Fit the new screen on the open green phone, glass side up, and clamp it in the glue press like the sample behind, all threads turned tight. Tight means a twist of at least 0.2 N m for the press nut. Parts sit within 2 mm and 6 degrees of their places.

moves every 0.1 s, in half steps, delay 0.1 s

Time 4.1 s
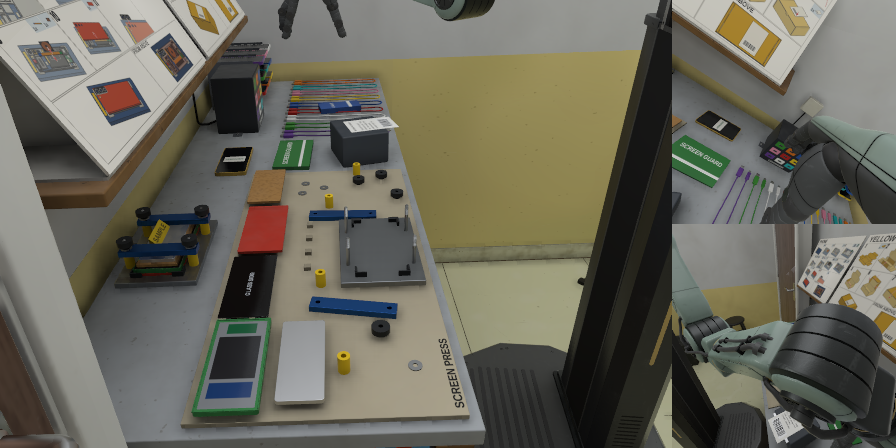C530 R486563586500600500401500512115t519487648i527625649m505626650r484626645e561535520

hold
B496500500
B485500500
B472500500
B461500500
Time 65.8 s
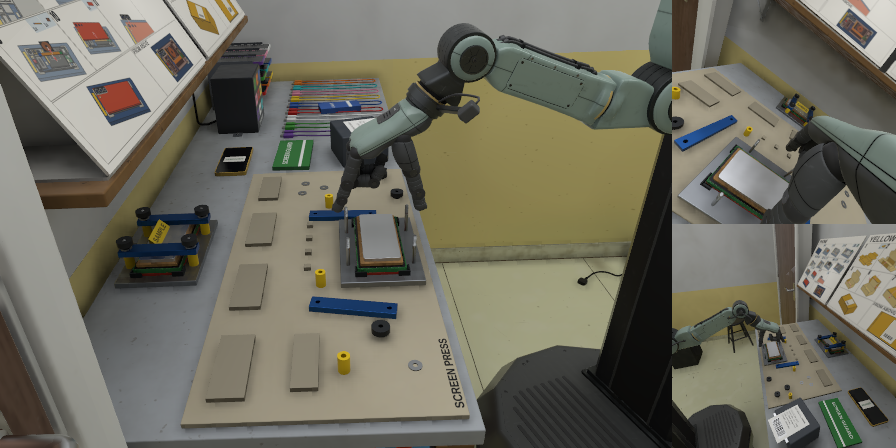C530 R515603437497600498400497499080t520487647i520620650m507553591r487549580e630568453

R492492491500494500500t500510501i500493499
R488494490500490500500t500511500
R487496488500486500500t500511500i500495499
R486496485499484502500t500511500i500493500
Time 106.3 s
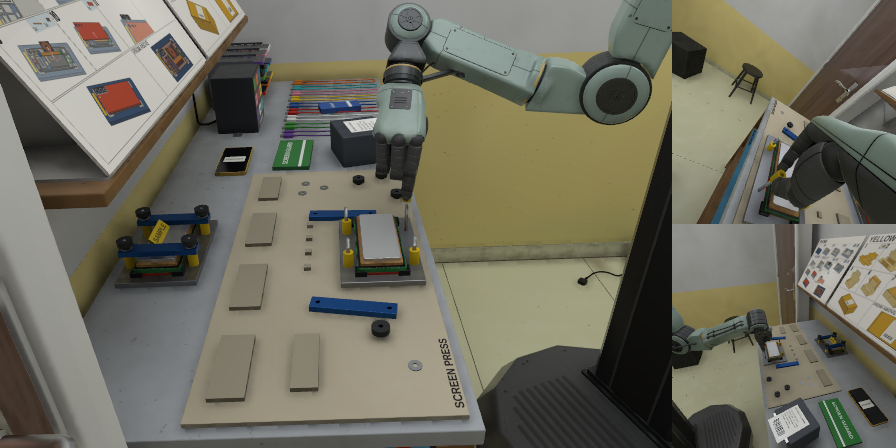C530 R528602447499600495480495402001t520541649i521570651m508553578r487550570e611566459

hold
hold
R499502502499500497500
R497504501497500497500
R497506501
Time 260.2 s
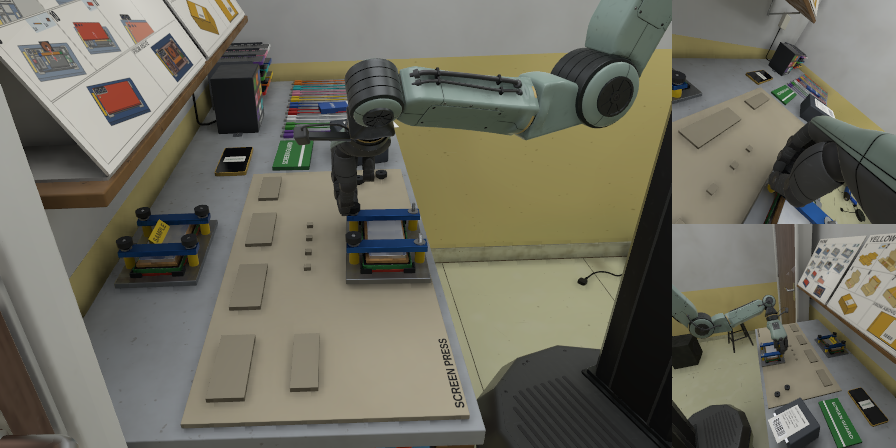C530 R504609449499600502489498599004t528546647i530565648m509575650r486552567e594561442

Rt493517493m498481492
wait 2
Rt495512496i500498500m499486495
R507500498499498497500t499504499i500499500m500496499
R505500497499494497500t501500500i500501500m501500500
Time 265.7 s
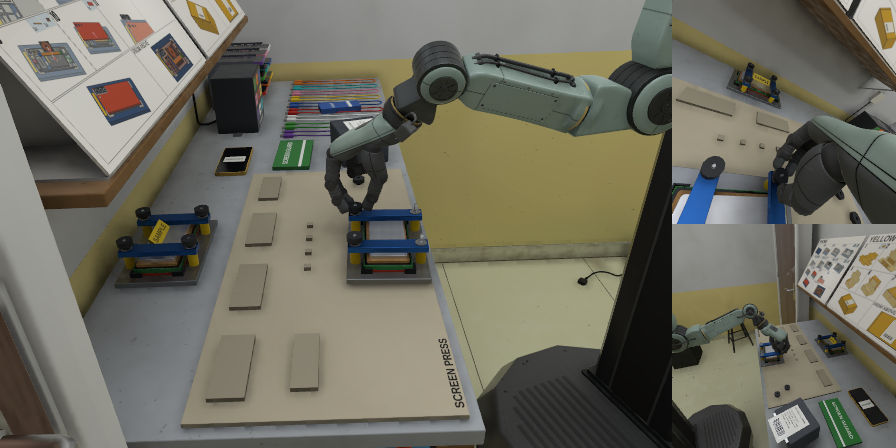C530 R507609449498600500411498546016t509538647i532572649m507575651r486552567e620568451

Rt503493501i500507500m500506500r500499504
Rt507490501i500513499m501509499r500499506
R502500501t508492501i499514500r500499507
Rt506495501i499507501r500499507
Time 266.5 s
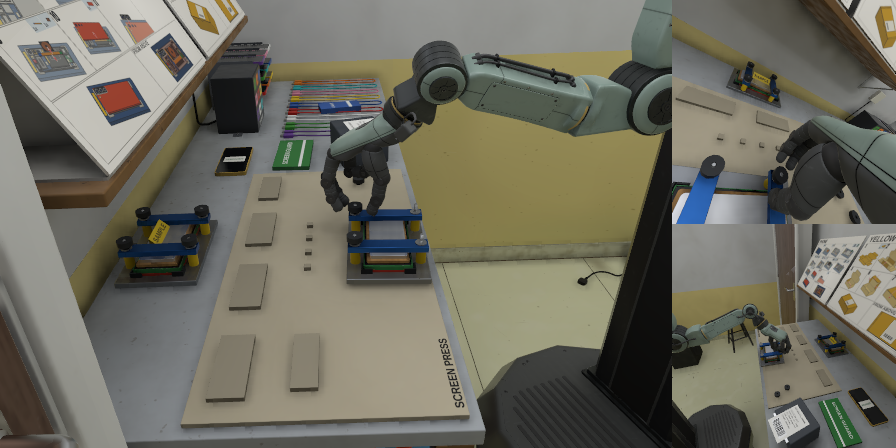C530 R507609449499600500411499546039t519527649i531585650m508585650r487549578e620568451

hold
R501486504
R502472515500496500500
R501476538500480500500
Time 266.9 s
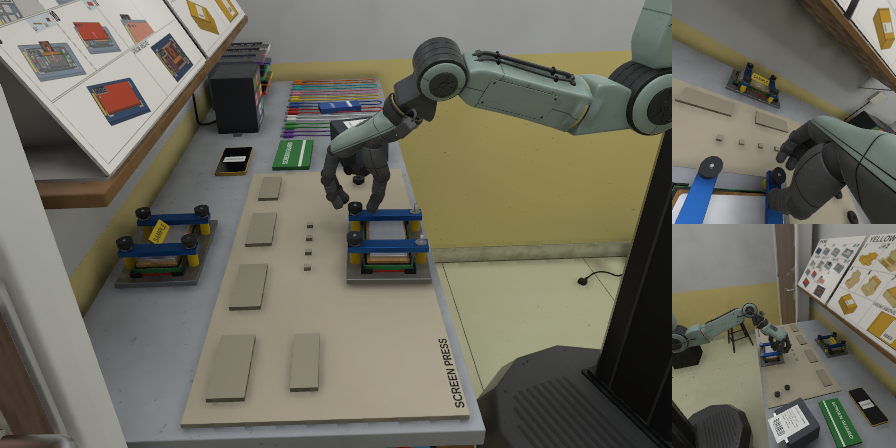C530 R507606450498600500411498545039t519527649i531585650m508585650r487548580e620568452

R503488558500466500500
R504496562500458500500
R504502560500456500500
R504504556500454500500
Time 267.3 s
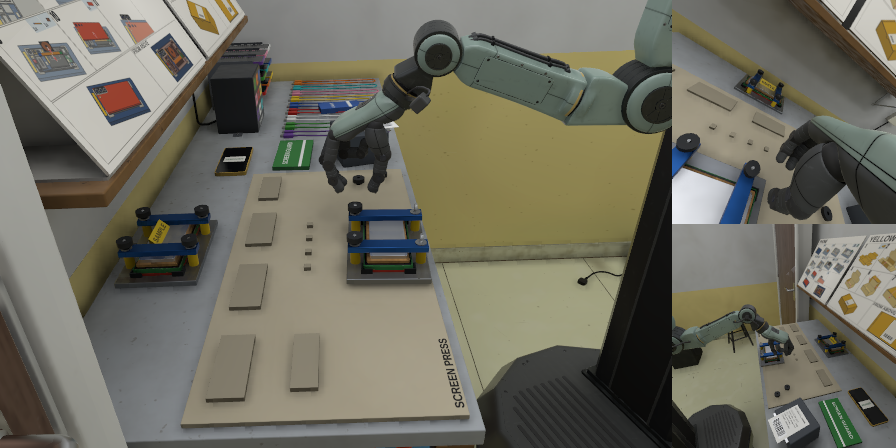C530 R508605463499600500401499516039t519527649i531585650m508585650r487548580e622568454

R504506554501454503500
R504506554501452503500
R504506556500450500500
R503508558501448498500
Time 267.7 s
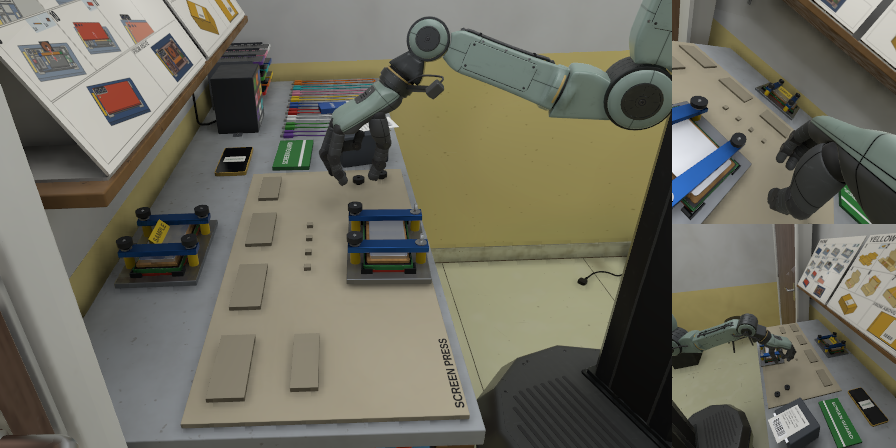C530 R508606474498600499401498484039t519527649i531585650m508585650r487548580e620568457

R502508559500448500500
R502508561500446500500
R503508564501446498500
R503510564501448498500
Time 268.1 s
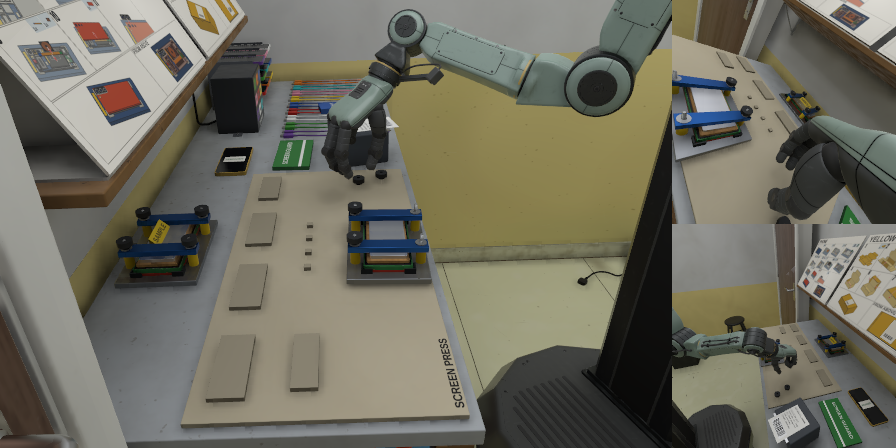C530 R509608489499600498419498441039t519527649i531585650m508585650r487548580e605563469

R502512559500454500500
R503512551502462501500
R503512539502474501500
R502512526501486498500
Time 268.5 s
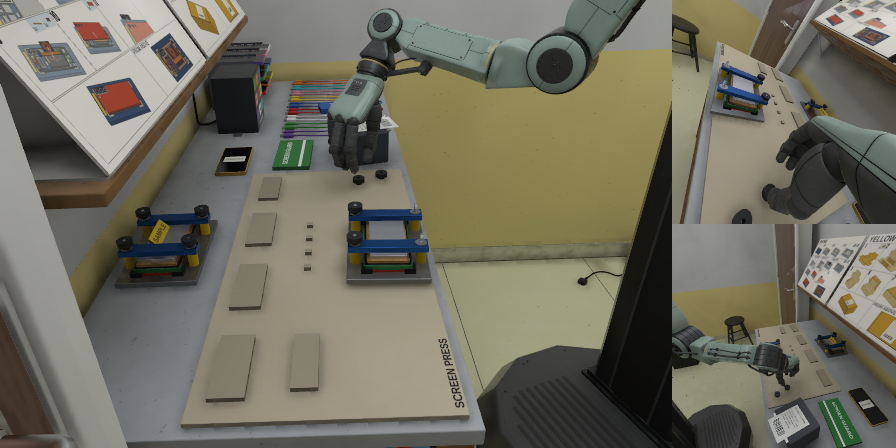C530 R510611501498600498440497420039t519527649i531585650m508585650r487548580e595558479

R500508513501494498500
hold
R501500498
hold
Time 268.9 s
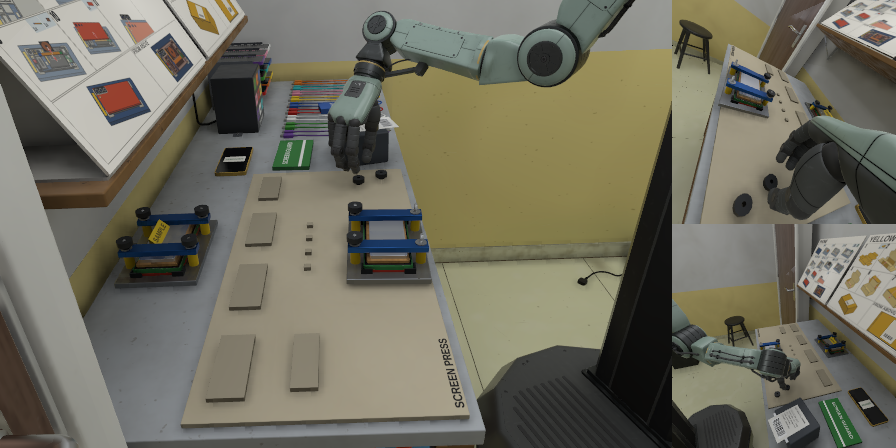C530 R510612502499600498442498418039t519527649i531585650m508585650r487548580e594557481

hold
R500512500
R498526499
R498532499
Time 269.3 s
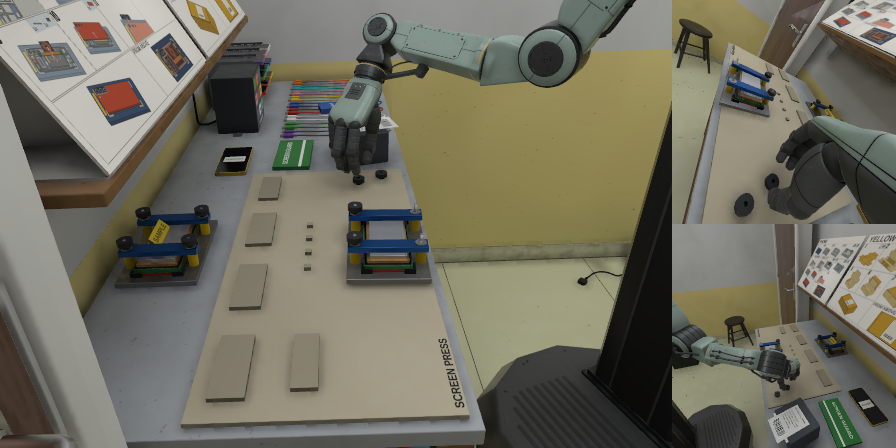C530 R510615502499600498442498418039t519527649i531585650m508585650r487548580e594557481

R500530500
R500524500
R500516500
hold
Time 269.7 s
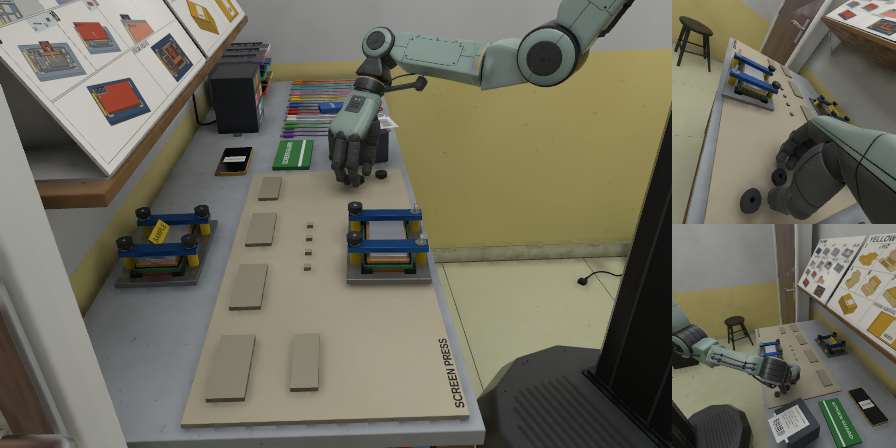C530 R510621502500600498442498418039t519527649i531585650m508585650r487548580e593556481

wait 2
Rt500502500i500499500m500499500
Rt500505500i500495500m500495500
hold
Rt500505500i500495500m500495500
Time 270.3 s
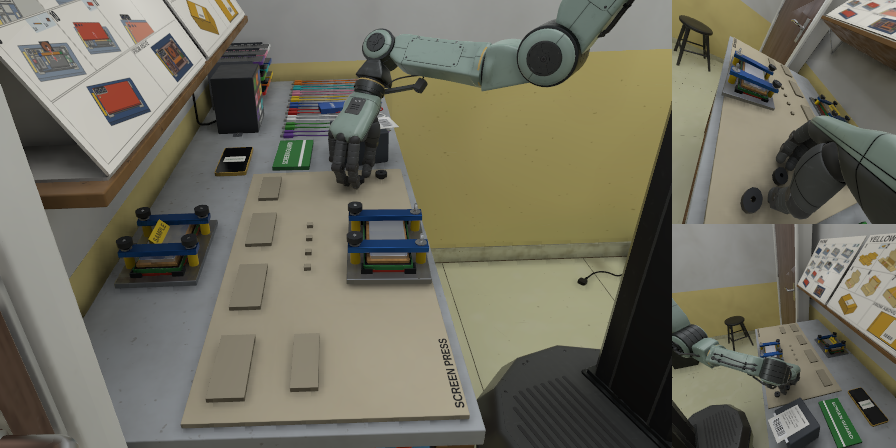C530 R510621502499600498442498418033t519530649i531582650m508582650r487548580e593557481

Rt500504500i500495500m500495500
Rt500504500i500495500m500495500
Rt500504500i500495500m500495500
Rt500504500i500495500m500495500
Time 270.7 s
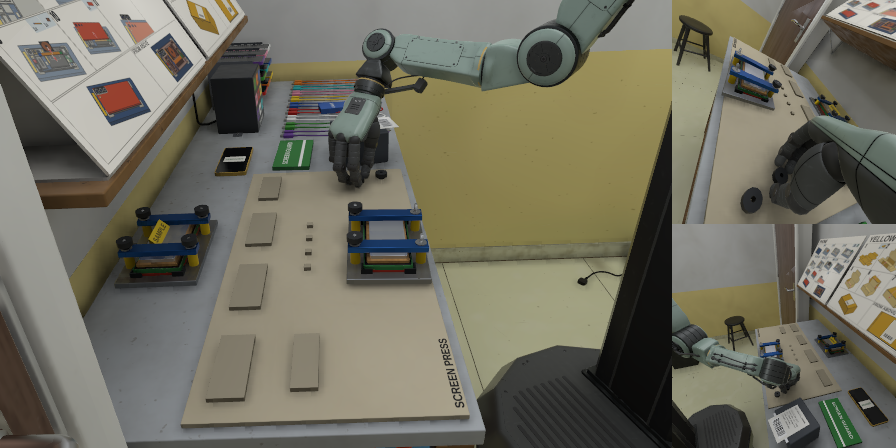C530 R510621502499600498442498418022t519535649i531576650m508576650r487548580e593557481

Rt500504500i500495500m500495500
Rt500501500i499499500m500499500
Rt500505498i499499499m500499499r500500499
Rt501510497i499498499m500498498r500500497
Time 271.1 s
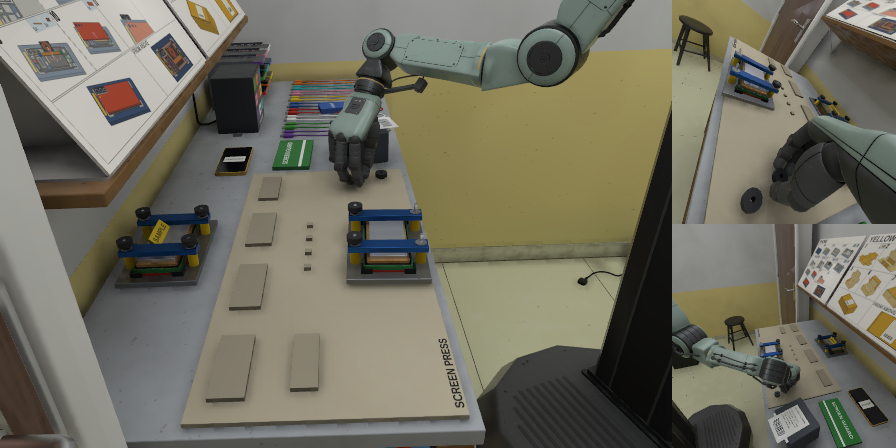C530 R510621502499600498442498418019t519535649i531573650m508574650r487548580e593557481

Rt501512497i499496499m500496498r500500496
Rt501510498i499495499m500495498
Ri499494498r500500496
hold
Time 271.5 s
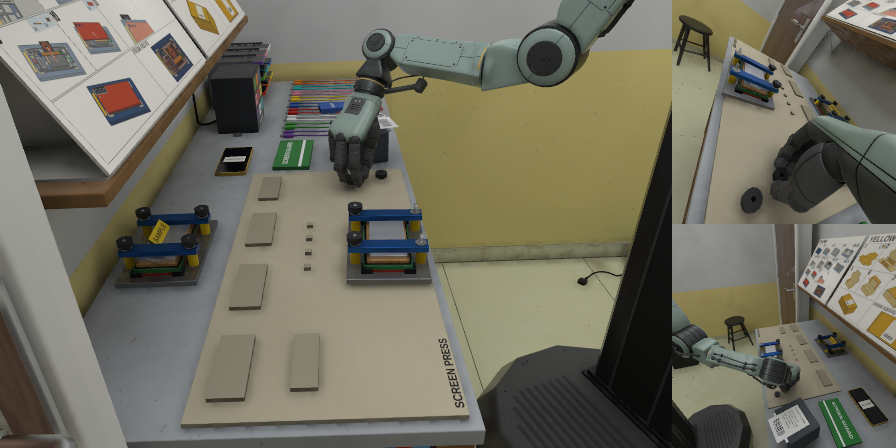C530 R510621502499600498442498418018t520538649i531574650m508574650r487548576e593557481

Rr500500497
Rr500501497
R501492496
R504484489r500501497
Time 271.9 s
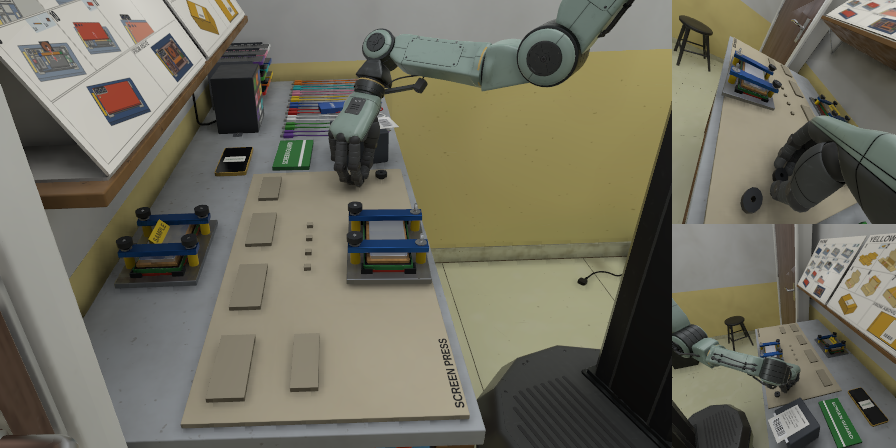C530 R510621502499600498442498418018t520537649i531573650m508574650r487549572e594557481

R509482471502496501500
R512482454500490500500r500501498
R518482436500484500500
R519480424500480500500
